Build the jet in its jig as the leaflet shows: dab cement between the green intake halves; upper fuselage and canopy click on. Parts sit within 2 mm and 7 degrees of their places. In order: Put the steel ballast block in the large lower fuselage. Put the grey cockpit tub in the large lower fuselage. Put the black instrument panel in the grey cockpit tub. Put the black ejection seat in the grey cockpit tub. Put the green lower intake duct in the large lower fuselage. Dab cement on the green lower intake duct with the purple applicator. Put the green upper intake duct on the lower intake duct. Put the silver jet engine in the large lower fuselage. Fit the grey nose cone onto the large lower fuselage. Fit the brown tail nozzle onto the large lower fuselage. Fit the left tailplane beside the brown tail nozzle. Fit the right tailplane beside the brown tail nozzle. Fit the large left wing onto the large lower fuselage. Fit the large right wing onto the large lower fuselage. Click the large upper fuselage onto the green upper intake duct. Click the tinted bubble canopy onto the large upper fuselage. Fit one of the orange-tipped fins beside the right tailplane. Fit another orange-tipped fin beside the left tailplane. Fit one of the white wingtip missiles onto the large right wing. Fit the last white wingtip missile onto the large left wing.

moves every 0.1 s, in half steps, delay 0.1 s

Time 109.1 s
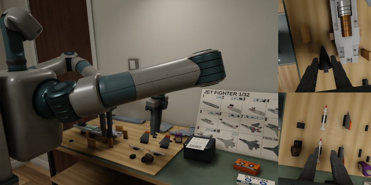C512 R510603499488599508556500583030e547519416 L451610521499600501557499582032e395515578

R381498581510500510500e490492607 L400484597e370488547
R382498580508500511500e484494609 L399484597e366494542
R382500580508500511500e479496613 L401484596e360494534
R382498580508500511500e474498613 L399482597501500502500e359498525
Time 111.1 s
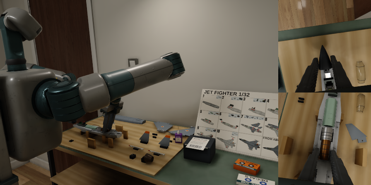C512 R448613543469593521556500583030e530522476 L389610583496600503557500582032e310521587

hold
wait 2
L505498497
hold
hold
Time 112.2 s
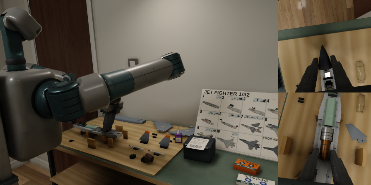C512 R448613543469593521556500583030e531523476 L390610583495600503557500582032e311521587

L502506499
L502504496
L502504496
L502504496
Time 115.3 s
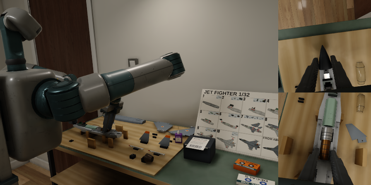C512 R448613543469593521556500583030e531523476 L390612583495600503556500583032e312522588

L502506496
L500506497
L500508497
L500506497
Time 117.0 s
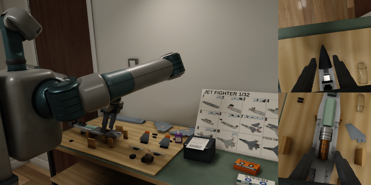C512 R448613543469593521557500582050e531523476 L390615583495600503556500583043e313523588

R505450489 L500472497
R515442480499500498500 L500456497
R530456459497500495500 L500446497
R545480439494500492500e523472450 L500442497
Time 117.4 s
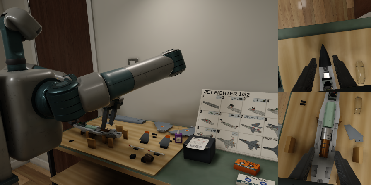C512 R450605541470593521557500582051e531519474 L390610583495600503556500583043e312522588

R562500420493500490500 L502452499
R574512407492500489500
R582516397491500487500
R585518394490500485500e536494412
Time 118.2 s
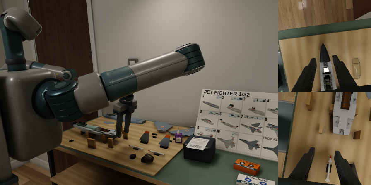C512 R474608510483598512557499582051e542515447 L390603583495600503556500583043e311518587

R584516393488502486500e519510399
R584518393490500485500e516512394
R582516394490500485500
R582518394490500485500
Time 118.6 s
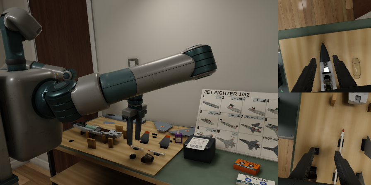C512 R489611493491599507557500582051e546516429 L391603583495600503556500583043e311518587

R576516403490500485500e508542392
R566512417491500487500e501542411
R546508441493500490500
R526504467
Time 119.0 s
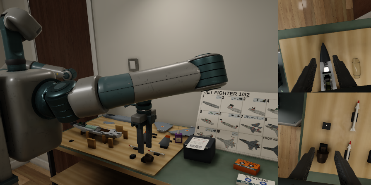C512 R501614477498600502557500582051e547522409 L391603583495600503556500583043e311518587

hold
hold
hold
hold
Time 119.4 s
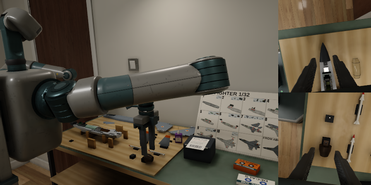C512 R503615474500600500557500582051e547524405 L391603583495600503556500583043e311518587

hold
hold
R499498498 L497498500
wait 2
L496498498
Le504494499
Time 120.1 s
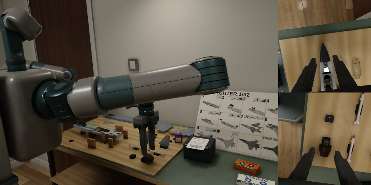C512 R503615474500600500557500582051e547524405 L390603583495600503556500583043e311518587

hold
hold
R499512498 L499500498500500500491
R500526500
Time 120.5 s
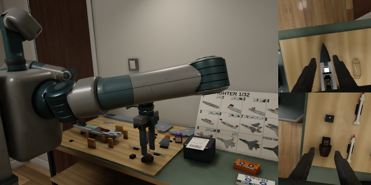C512 R503615474500600500557500582051e547524405 L390603583495600503556500583043e311517587

R500536500
R502536499
R500532497
R499524498
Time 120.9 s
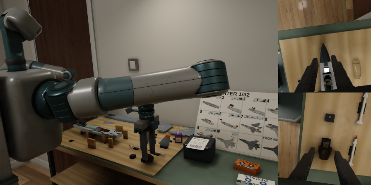C512 R504621474500600500557500582051e548527406 L390603583495600503556500583034e311517587

R499514498 L499498498
hold
hold
hold
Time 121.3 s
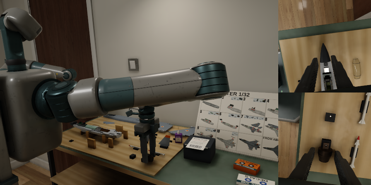C512 R504623474500600500557500582051e548528407 L390603583495600503556500583034e311517587

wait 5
R499500498500500500496
hold
R499498498500500500496
R499498498500500500496
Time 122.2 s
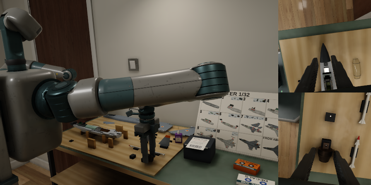C512 R504623474500600500557500582045e548528407 L390603583495600503556500583034e311517587

R499498498500500500496
R499498498500500500496
R499498498500500500496
R500498500500500500496
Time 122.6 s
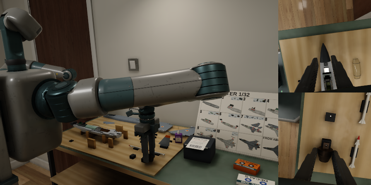C512 R504623474500600500557500582037e548528407 L390603583495600503556500583034e311517587

R500498500500500500496
hold
R499492498500500500496 L510498490499500498500
R499482498 L530498477495500493500
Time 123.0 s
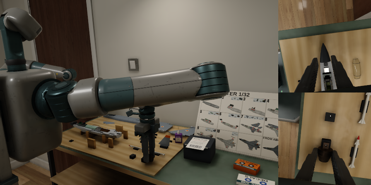C512 R504623474500600500557500582036e548528407 L390603583495600503556500583034e311517587

R498466501 L556498458492500489500
R495448506e496470505 L581498441489500484500
R483442521499500498500 L597498430486500480500
R469450546 L605498424485500479500e566504517
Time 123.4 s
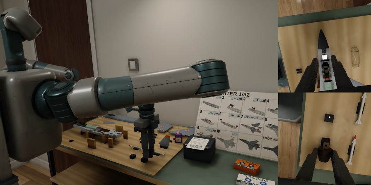C512 R504617475500600500557500582035e548526406 L400603576502600499556500583034e316518588

R453462572 L607500423484500477500e569506515
R440470593499500498500 L609498422484500477500e571508514
R431474604 L609498422484502477500e572514513
R427474609499500498500 L609496422486502476500e571516511
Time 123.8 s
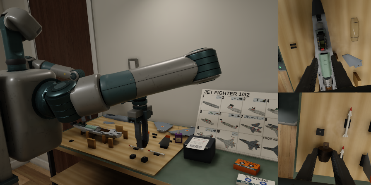C512 R496611487501600499557500582035e547519422 L419603564514599490556501583034e328518591

R426474610 L598500427487500478500e567520509
R427472612 L583506437486500480500e556524507
R427474612502500499500 L560520453490500485500
R426474610500500497500 L537536472
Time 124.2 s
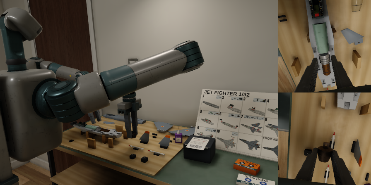C512 R484607506502600498558501582035e541512448 L435604552525595482557501582034e340521592

R432480601e442484616 L519540485
R443492586e447494598 L507536493
R459512563 L500524497499500498500
R473534538 L500516497
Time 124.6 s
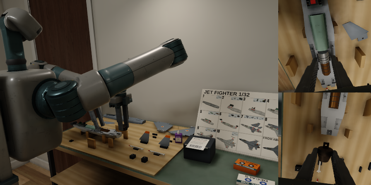C512 R473604523503600497558500582035e531509469 L439611550527594481557501582034e344525593

R487540519 L500512497
L500510497
hold
R499500498 L499504498
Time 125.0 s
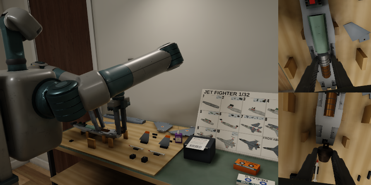C512 R471610527503600498558500582035e529513476 L439613550528594480557501582033e344527593

hold
L499504498500500500500
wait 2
R498504497501498502500
R494510495503498505500
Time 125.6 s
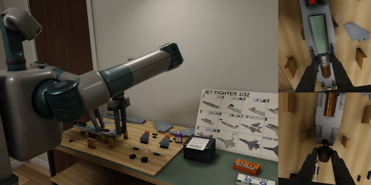C512 R471610527503600498558500582035e529513476 L439613550528594480557500582034e344527593

R494512495
R498510497
R499506498
R498504501
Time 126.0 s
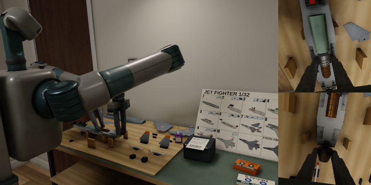C512 R470612527501600499557500582035e530515475 L439613550528594480557500582034e344527593

R498504501
R498506501
R499508498
R499508498
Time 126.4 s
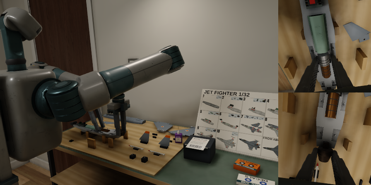C512 R470613527501600499557500582035e530516475 L439613550528594480557500582034e344527593

R499506498
R499506498
R499506498
R499506498
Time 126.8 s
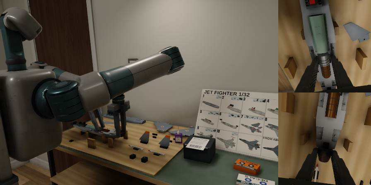C512 R470614527501600499557500582035e530517476 L439613550528594480557500582034e344527593

R499506498
hold
hold
R499506498500500500511
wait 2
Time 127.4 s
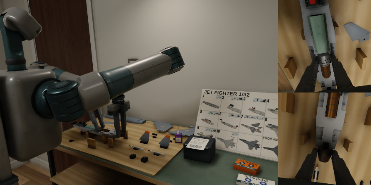C512 R470615527501600500557500582047e530517476 L439613550528594480557500582034e344527593

hold
R499492498
R499484498
R499472498
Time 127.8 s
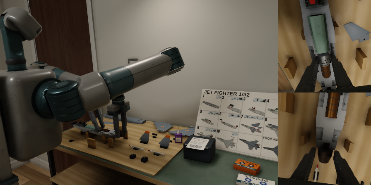C512 R470615527501600500557500582046e530517476 L439613550528594480557500582034e344527593

R500458497
R502456499e499470488
R503466500
R502482499
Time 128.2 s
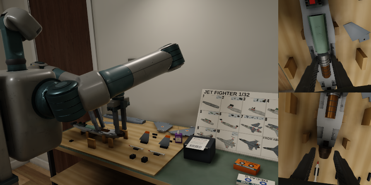C512 R470609527501600500557500582046e530514474 L439613550528594480557500582034e344527593

R502492499
R502496499
hold
hold
hold
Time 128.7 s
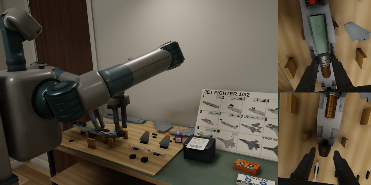C512 R470607527501600500557500582046e529512474 L439613550528594480557500582034e344528593

R487500506500500500460
R475500513500500500460
R465500520501500502465
R465502520
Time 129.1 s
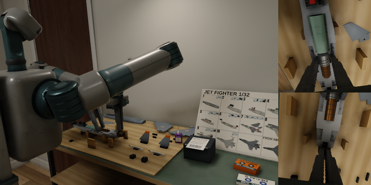C512 R468607529501600499557500582002e528512475 L439613550528594480557500582034e344528593

R475516513
R486532508
R496538501 L499508498
R499532498 L499510498
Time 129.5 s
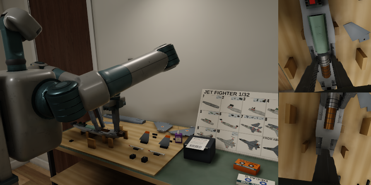C512 R464611531500600500557500582000e526514480 L439613550528594480557500582034e344528593

R500524497 L499514498
R500518497 L499516498
R500524497 L499518498
R502524499 L499520498
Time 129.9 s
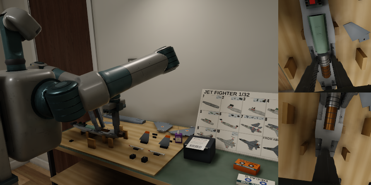C512 R464613531501600500557499582000e526516481 L439613550528594480557500582034e344528593

R500524497
R500526497
hold
hold
R500518497 L499518498
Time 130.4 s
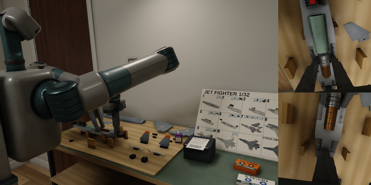C512 R464614531500600500557500582000e526517481 L439613550529594480557500582034e344528593

R500508497e498496501 L499514498
R500498497e497490500 L499510498
R499488498e499488498 L499506498
R499478498 L499504498
R499470498
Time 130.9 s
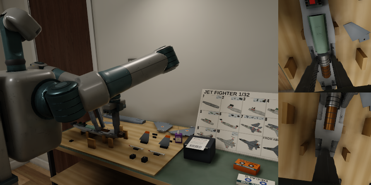C512 R464614531500600500557500582000e525516481 L439613550528594480557500582034e344528593

hold
R500488497
hold
hold
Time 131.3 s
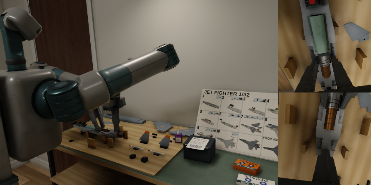C512 R464610531500600500557500582000e526514480 L439613550528594480557500582034e344528593

hold
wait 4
R504480495 L498482497500500500506
R509462491 L500460500
R522454482 L506442508501496502500
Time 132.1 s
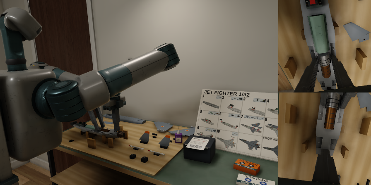C512 R464608531500600500557500582000e526513480 L439612550528594480557500582040e344527593

R538464471 L514444520503494505500
R561484455 L526466540504488509500
R582502440e551508413 L540492560505484511500e547482497
R598514431e557514397 L552512581506478515500e561490496
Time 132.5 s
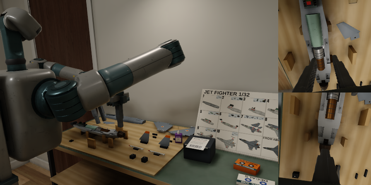C512 R471603526500600500557500582000e530510472 L441604554526595483553501585040e345522593

R602518426e557518389 L559522591509474516500e573496493
R605520424e553524385 L557526592509472516500e575504492
R603520423e547526382 L551530584509476513500
R604520425e540528382 L536542562509482509500
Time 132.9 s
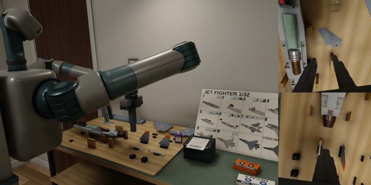C512 R489606514500600500557500582000e540513453 L451607569519598489540502592040e355521592

R599518426e532528385 L523554540506488505500
R589516435499502498500 L509564520
R571512448 L503566508
R543506467 L500546503
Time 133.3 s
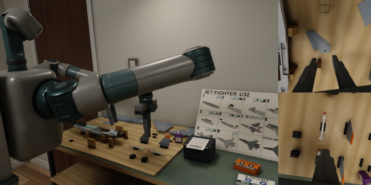C512 R506610502500600500557500582000e546517433 L455617576516599493534501594040e363525591

R520502483 L497524500
hold
hold
hold
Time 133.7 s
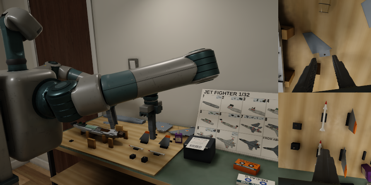C512 R510610499500600500558500582000e547519426 L455621576516599494534501594040e364528591

hold
hold
R496498501
hold
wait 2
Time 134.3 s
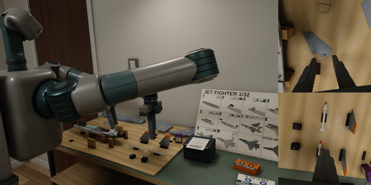C512 R510610499500600500558500582000e547519427 L455621576516599494534500594040e364528591

hold
L498512501
L500524503502500499500
L500530503
L498526501
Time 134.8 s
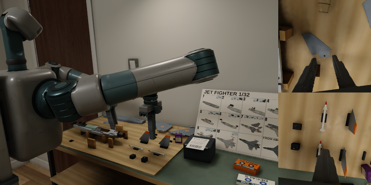C512 R510610499500600500558500582000e547519427 L455624577516598494534500594040e364529592

hold
hold
hold
hold
L497500500500500500497
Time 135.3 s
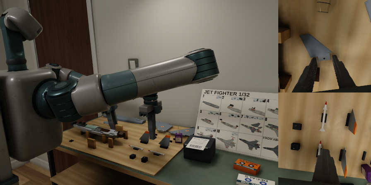C512 R510610499500600500558500582000e547519427 L455626577516598494534500594040e365531592

hold
L497498500500500500497
L499498498
L499498498500500500497
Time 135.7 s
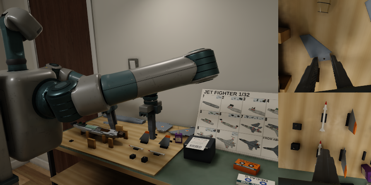C512 R510610499500600500558500582000e547519427 L455627577516599494534500594033e365532592

hold
L497498500500500500497
hold
L497498500500500500497
hold
L499492498
L499482498
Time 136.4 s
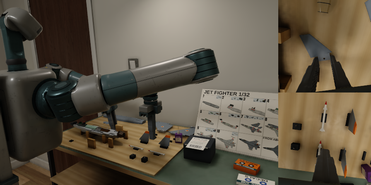C512 R510610499500600500558500582000e547519427 L455627577516599494534500594029e365532592

L499460498
L497434500
L498418497500498500500e492450496
L499416491500492500500e498450494
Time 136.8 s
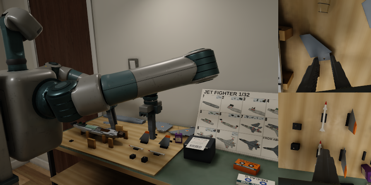C512 R510610499500600500558500582000e547519427 L455621577516599494534500594029e364529591

L499430474500480503500
L500452454500464503500
L502470433501446504500
L503480417501434504500
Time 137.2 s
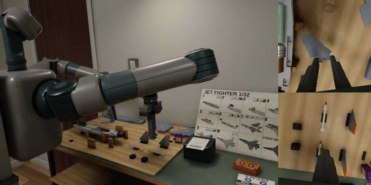C512 R510610499500600500558500582000e547519427 L456609573516599496524500597029e364520590

L504482407501426504500
L504482404500422503500e563454471
L503482403501420502500
R497496500 L503484403500418500500
